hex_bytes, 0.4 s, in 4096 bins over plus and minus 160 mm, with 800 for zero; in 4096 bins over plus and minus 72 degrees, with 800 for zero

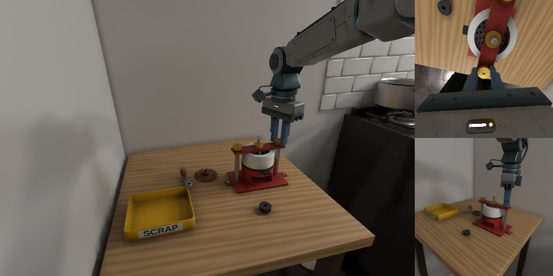R 205 274 590, 1 100 0, -52 0 85, 25. Camera 407, -1 41 91, 100 4 0

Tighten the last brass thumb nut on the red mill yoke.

7FF7F8803805801A37D82
